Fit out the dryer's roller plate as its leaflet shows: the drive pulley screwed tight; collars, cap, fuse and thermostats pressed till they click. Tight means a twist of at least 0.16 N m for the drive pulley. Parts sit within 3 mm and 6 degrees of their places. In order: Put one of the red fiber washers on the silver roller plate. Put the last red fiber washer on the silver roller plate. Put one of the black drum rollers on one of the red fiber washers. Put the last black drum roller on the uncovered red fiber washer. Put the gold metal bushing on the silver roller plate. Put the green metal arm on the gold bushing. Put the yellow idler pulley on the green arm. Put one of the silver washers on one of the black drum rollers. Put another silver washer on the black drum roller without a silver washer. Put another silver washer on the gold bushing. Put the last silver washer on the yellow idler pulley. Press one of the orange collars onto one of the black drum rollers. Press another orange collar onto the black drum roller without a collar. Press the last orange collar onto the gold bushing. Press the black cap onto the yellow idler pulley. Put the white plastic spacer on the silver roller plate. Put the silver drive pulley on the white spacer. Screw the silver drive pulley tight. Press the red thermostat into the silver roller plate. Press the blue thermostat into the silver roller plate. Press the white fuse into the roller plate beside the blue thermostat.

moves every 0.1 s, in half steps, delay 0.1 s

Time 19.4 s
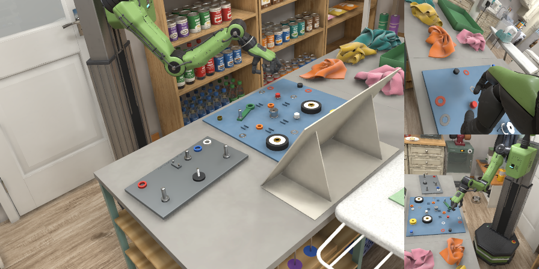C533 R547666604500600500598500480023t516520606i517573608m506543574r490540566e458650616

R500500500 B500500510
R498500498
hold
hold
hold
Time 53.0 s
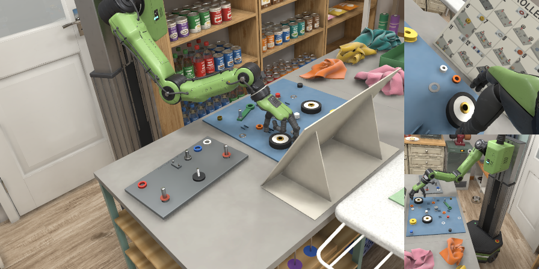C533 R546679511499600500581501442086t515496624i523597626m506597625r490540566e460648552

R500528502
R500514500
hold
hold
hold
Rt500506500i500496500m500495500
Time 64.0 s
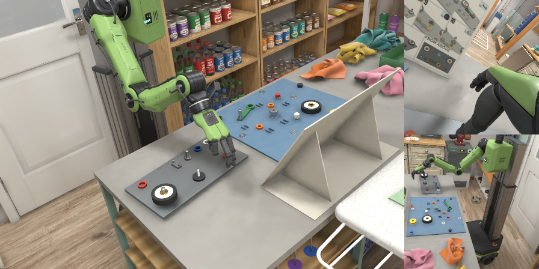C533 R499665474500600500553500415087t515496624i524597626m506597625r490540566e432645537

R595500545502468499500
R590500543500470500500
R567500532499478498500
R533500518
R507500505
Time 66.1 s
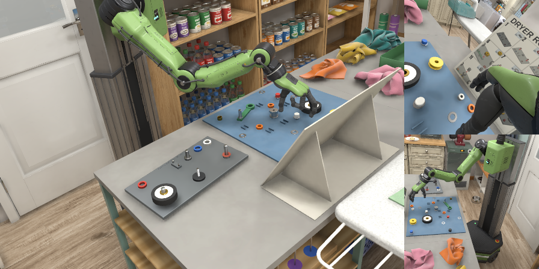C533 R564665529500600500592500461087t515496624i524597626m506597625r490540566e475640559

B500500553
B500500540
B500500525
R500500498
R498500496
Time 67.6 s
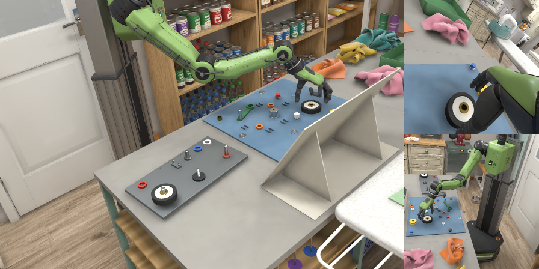C533 R582678562500600500599500484087t515496624i524597626m506597625r490540566e487640574

R500516502
hold
hold
hold
hold
hold
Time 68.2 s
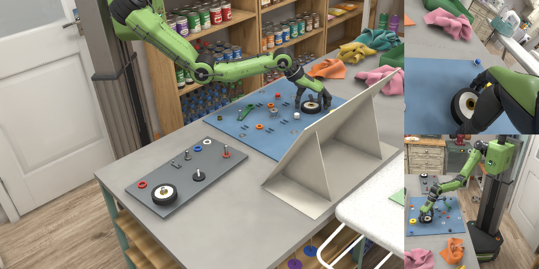C533 R582683562500600500599500484087t515496624i524597626m506597625r490540566e486641574

hold
R500500502500498500500
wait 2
R500500500500500500500
hold
Rt500506500i500496500m500495500
hold
Rt500505500m500495500
Rt500505500i500497500m500495500
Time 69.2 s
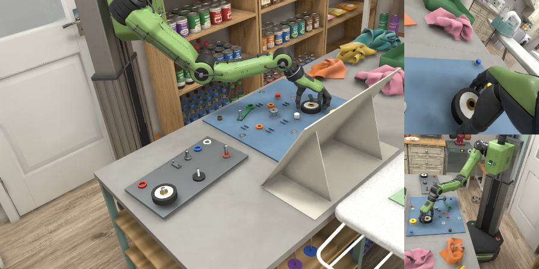C533 R582683562500600500599500484075t515502624i524592626m506592625r490540566e486641574

Rt500505500i500497500m500495500
Rt500505500i500496500m500495500
Rt500501500i500497500m500499500
Ri500496500
Rt500504500i500499500m500498500
Rt500514500i500496500m500494499r500500498
Rt501524499i499492500m500489499r500500497
Rt501525498i499490500m500488498
Rt501525498i499488500m500487498r500500497
Rr500500497
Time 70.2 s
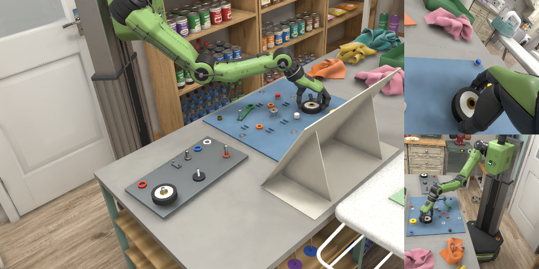C533 R582683562500600500599500484067t515507624i524589626m506589625r490540563e486641574

hold
Rr500500497
hold
R500494500
R500484500r500501498
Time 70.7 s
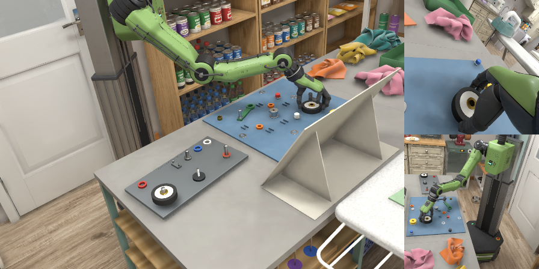C533 R582683562500600500599500484067t515507625i524589626m506589625r490540559e486641574

R502464500
R500442500
R493426487500504500500r500501499
R479426468500512500500
R462442445500520500500
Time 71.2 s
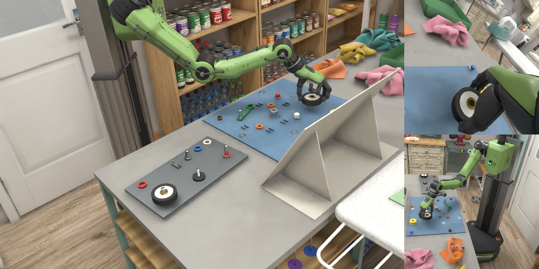C533 R582673562500600500599500484067t515507625i524589626m506589625r490542557e487640574

R450472426500526500500
R443492415500530502500
R441498411500534502500
R441498413500534500500
R441498415500534500500
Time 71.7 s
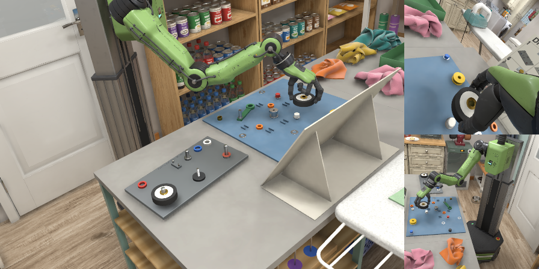C533 R568665541500600500591500458067t515507625i524589626m506589625r490542556e477645560

R445498417500534500500
R446498419500536502500
R446498419500536502500
R448496421500536500500
R448498425500536500500
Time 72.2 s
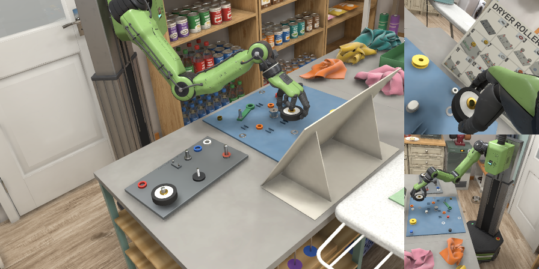C533 R556664522500600500575500434067t515507625i524589626m506589625r490542556e470646550

R450498428500534500500
R452498430500534502500
R455498434500534502500
R466496451500526500500
R482496474
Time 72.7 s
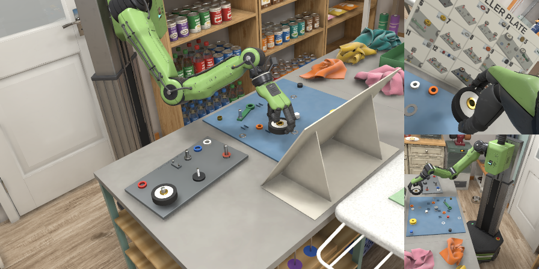C533 R542664503500600501549501413067t515507625i524589626m506589625r490542556e462643537

R493498493
hold
Rt502524498r500501499
R500500500500500500500 B499500504
B497500513
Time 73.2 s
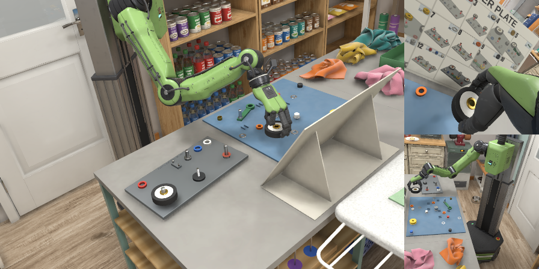C533 R541664501500600500546500411067t515507625i524589626m506589625r490542556e461643537

B494500527
B490500542
R502496504 B487499554
B484499565
B482499572
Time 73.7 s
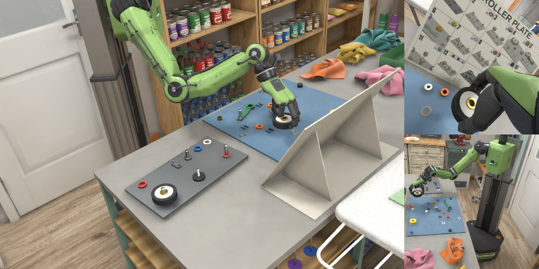C533 R551664516500600500556500417067t515507625i524589626m506588625r490543555e467643543

B481499576
B481499579
R499500502 B481499578
R501500503 B482499574
B484499567
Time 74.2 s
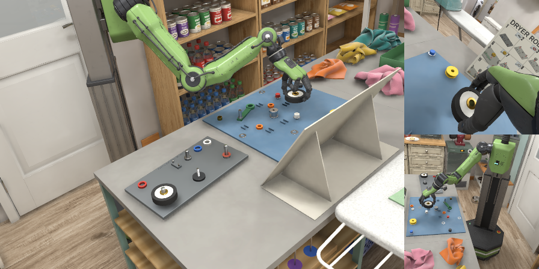C533 R566664556500600500576500435067t515507625i524589626m506588625r490543555e479643559

R500498500 B486499557
B489499546
R501500498 B492500532
R501500498 B496500517
R500500497 B494500501
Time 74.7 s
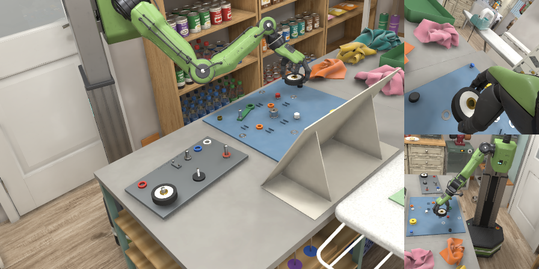C533 R571664587500600500587500451067t516507625i524589626m506588625r490543555e484643573

B485500483
B471501463
R494496495 B457502446
R492494494 B448503436
B446503434
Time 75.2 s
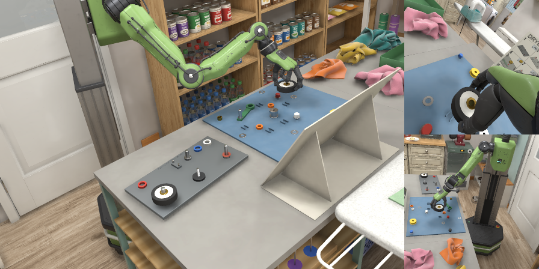C533 R557664568500600500583500444067t516507625i524589626m506588625r490543555e470643562

R499498502 B450503438
R503500504500500500500 B458502450
B472501466
R503502503 B487500484
B498500487
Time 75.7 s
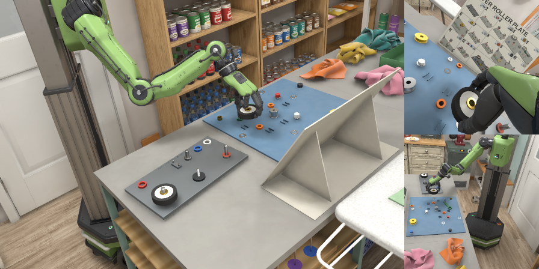C533 R518663529501600500570500428067t516507625i524589626m506588625r490543555e432643541

R507504503 B501500475
B501500455
R493496495 B500500440
B500500434
B500500435
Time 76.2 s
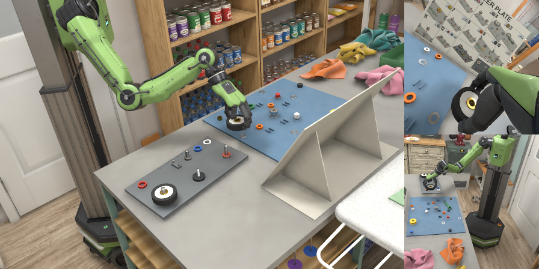C533 R506664509500600500559500419067t516507625i524589626m506588625r490543555e419643531

B500500445
B500500460
B500500479
R502498502
hold
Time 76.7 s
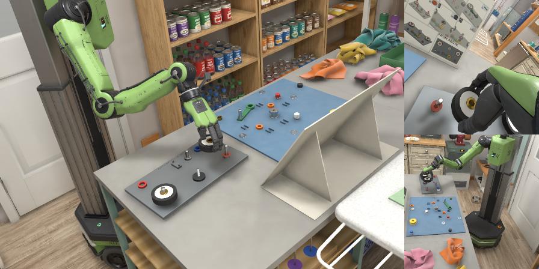C533 R488664489500600500547500412067t516507625i524589626m506588625r490543555e409643525

hold
hold
hold
R511500509500494500500
R522502518500486500500
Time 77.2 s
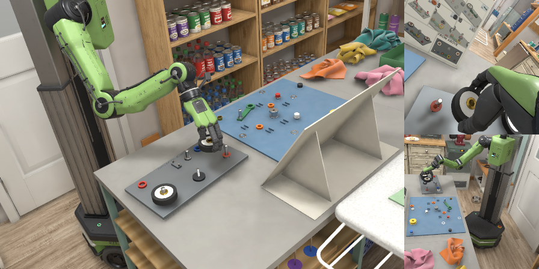C533 R489664490500600500547500412067t516507625i524589626m506588625r490543555e409643526

R528502523500484500500t500524497m500487499
R528502521500484500500
R528502521500486500500
R528502521500486500500
R526506520500486500500
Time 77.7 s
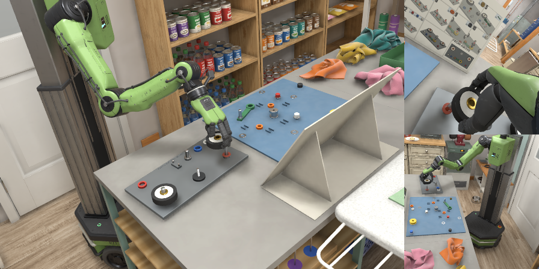C533 R495665495500600500558500418067t515507624i524589626m506589626r490543555e413643529

R522512518500488498500
R513522511500492500500
R506528505500494500500
R502532502
R500534502500498498500
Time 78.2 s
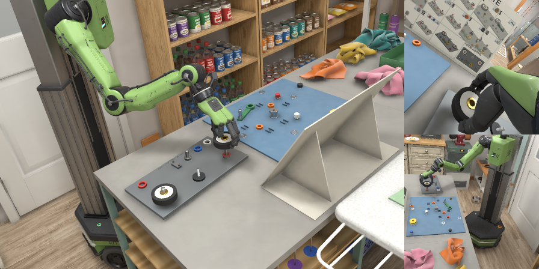C533 R500669498500600500565500424067t515507624i524589626m506589626r490543555e415644532

R500534502500498498500
R500532500500496500500
R500528500
R500520500500498500500
R500510500
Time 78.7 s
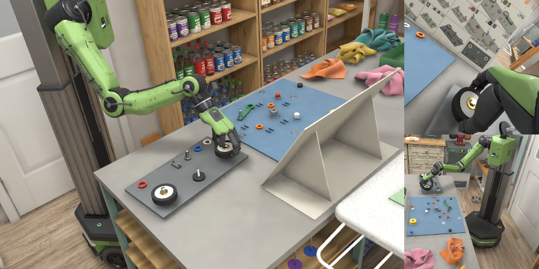C533 R500678498500600500567500426067t515507624i524589626m506589626r490543555e413646533

R500502500
hold
hold
Rt502524498
hold
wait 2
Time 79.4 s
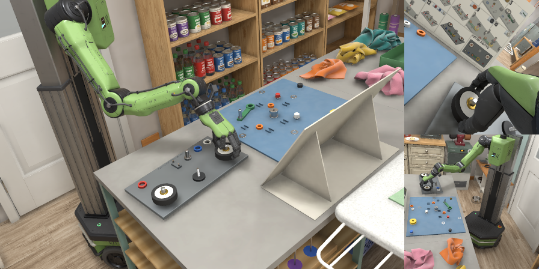C533 R500679498500600500567500426067t515507624i524589626m506588626r490543555e413646534

Rt501512499i499494500m500494499
Rt499500500i500500501m500500501
Rt500499500i500502500m500502500
Rt500498500i500503500m500503500
Rt500497500i500504499m500504499
Rt500493500i500505500m500505500r500499503
Rt500495500i500502500m500502500r500499505
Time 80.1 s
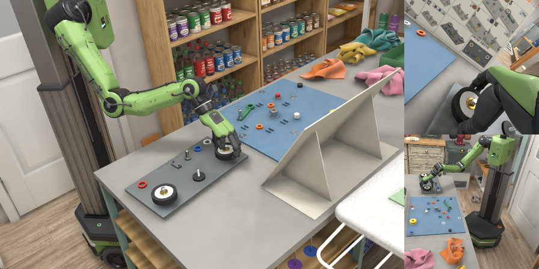C533 R500679498500600500567500426073t515504624i524592626m506592626r490543555e413646534

Rm500501500r500499505
R498488500r500499505
R498468500500502500500r500499505
R500446498500504500500r500499505
R500430500500506500500r500499503
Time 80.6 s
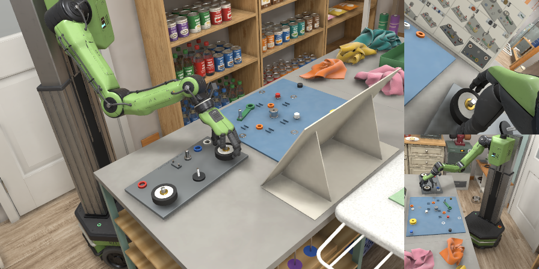C533 R500676498500600500567500425081t515499624i524594626m506594626r490541563e413646533

R500438500
R500468500
hold
hold
hold
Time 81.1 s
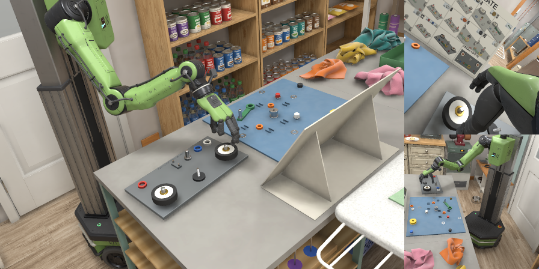C533 R500665498500600500565500424081t515499624i524594626m506595625r490540566e416643531

Ri500501500m500499500
Rt500498500i498504500m499486497
Rt500494500i495508499m499461481
Rt500490499i493509498m500454463
Rt500491499i494507498m501468457
Ri496504499m501486471
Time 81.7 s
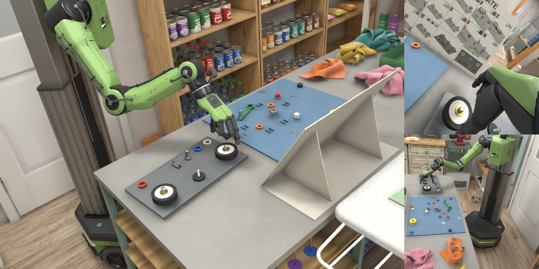C533 R500665498500600500565500424071t515491624i518603624m505551598r490540566e416643531

hold
Rm500498493
hold
R498498518500496500500t500513502i500492502
R494498550500488500500t500516500i500489502
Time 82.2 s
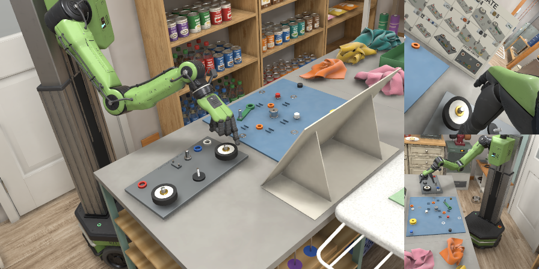C533 R500665498500600500565500424072t515488623i515605624m506543574r490540566e416643531

R491500579500478500500t500515498i500488501
R487500595500472500500t500510493i500488495
R487500601500468500500t500511487i499489491
R487500601500466502500t501510485i501487482
R489500599502466502500t501511488i501490486
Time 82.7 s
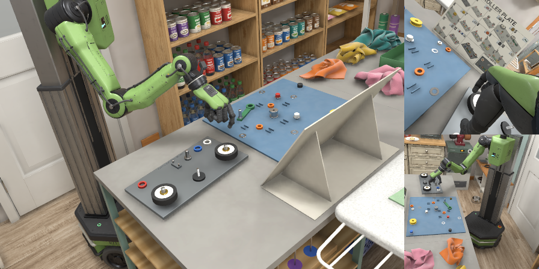C533 R497665519501600499580499440037t516512615i515584619m506543574r490540566e412650540

R491500598502466500500t501511494i501491492
R491500596502466500500t500504499i499500500
R490500593502466500500t500509498i501490497m500500498r500500498
R490502589502468500500t500501500i501495500m500501500r500500501
R490502583502468500500m500500501r500500501
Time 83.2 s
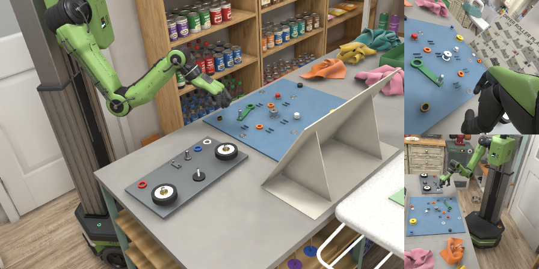C533 R494665545500600500595500469016t516525606i517569607m506543573r490540565e409657558

R492500564500476500500i500500501
R497500534500488500500t500502499i500495498m501500500r500500499
Rt501511496i502488494m500500497r500500497
Rt500501500i500501500m500501500r499500500
Rm500500501r500500501
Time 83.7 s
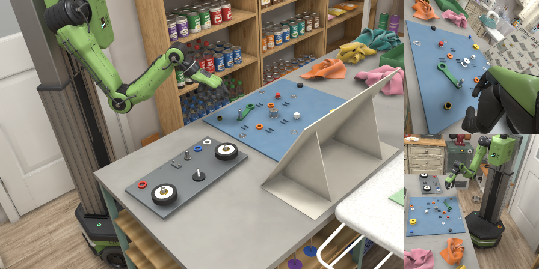C533 R493665554500600500598500480008t517530604i518562604m506543572r490540564e409658564

Rm500500502
R502502502500498500500
R507524513500494502500
R514550525500490502500
R517570530500488502500
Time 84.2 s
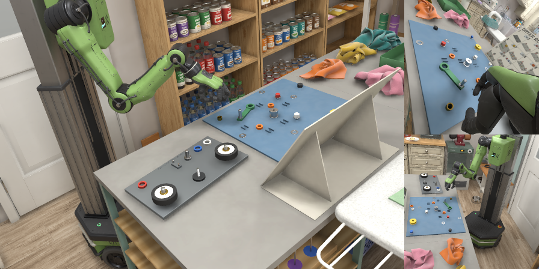C533 R494668555500600500598500483017t517525606i517569607m506543574r490540566e409658565

R516578528500488500500
R509572517
R503560506
R500542502
R500528502
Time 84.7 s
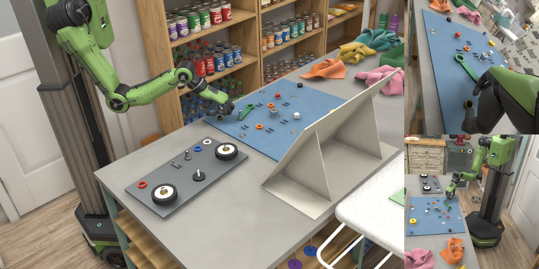C533 R497686560499600500599501489017t517525606i517569607m506543574r490540566e404660570

hold
R500504500
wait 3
Rt500504500i500496500
Rt501505500
Ri501495500
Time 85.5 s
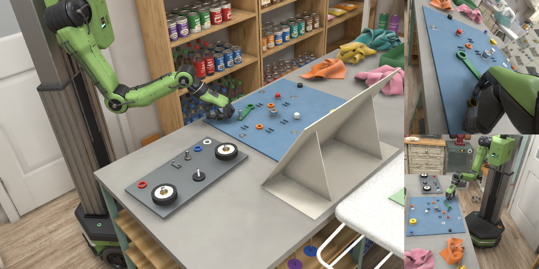C533 R497688560499600500599501489014t517526606i517568607m506543574r490540566e403660570

Ri501495500
Ri500495500
Rt500501500i500495500
Rt500502500i501495500
Rt500501500i500499500
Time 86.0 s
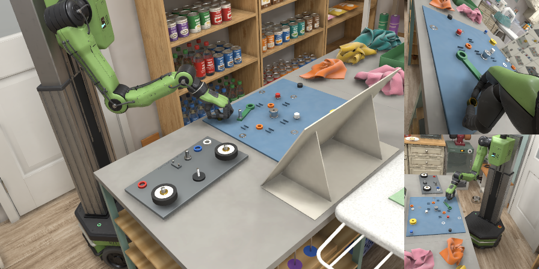C533 R497688560499600500599501489007t518530606i518561608m506543574r490540566e403660570

Rt500501499i500499499m500500499
Rt500504498i500497498m500500497r500500497
Ri501496498
Rt500504499i501495498m500500497r500500497
Ri501494498m500500497r500500497
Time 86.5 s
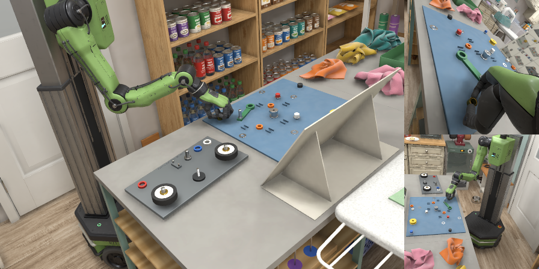C533 R497688560499600500599501489006t518532606i518561608m506544572r490540563e403660570

Rm500500497
Rm500500497r500500497
hold
Rt500504498m500500497r500501497
R500502500
Rm500500497r500501498
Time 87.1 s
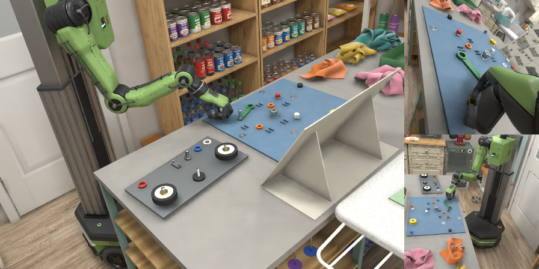C533 R497688560500600500599500489005t518532606i518560608m506544567r490541559e403660570

hold
Rm500501498r500501498
hold
hold
R500492500
R500478500
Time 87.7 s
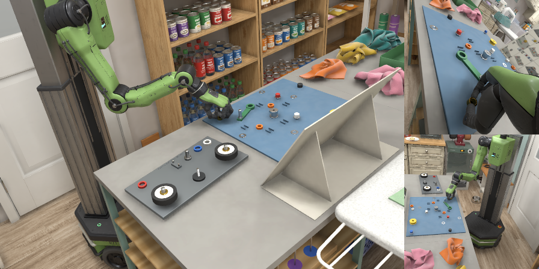C533 R497688560499600500599501489006t518532606i518560608m506545563r490542556e403660570

R500450500
R500428498
R491416483500506500500
R481420464500516500500
R469448443500526500500
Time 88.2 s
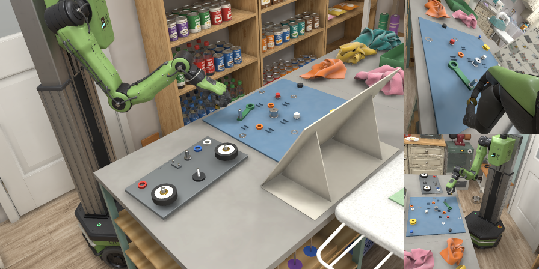C533 R495671556500600500599500484006t518532606i518561609m506545563r490542556e408659567

R460478430500532500500
R455498424500536502500
R457500424500536502500
R458500426500536500500
R460500426498536500500
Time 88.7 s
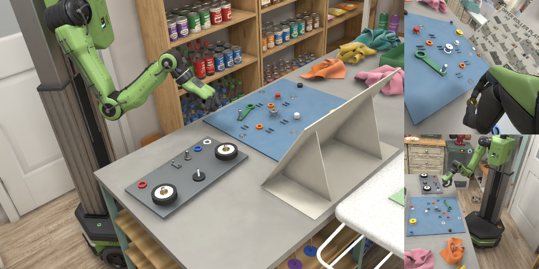C533 R484668538500600500589500455006t518532606i518561609m506545563r490542556e400659551

R460500428500536500500
R462500432500536500500
R462500434500536500500
R464500436500536502500
R466498437500536502500
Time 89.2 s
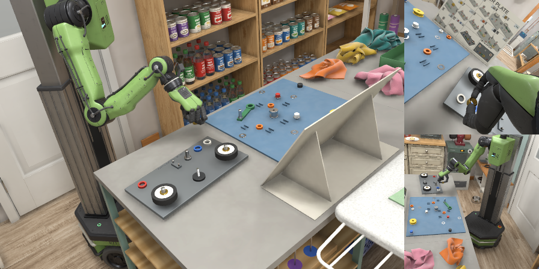C533 R475668523500600500572500431006t518532606i518561609m506545563r490542556e393657540

R465500439500536500500
R467500443498536500500
R469500445500536500500
R471498447500536500500t499503499i501494496m500501499r500501500
R470498449500536502500
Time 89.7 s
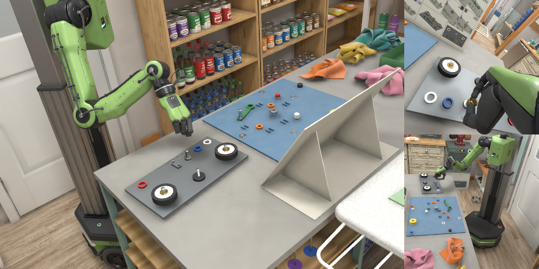C533 R466668507500600501543500410006t518532606i518561608m506545563r490543556e388651527

R472498451500536502500
R476498456500534500500
R484498472498522500500
hold
hold
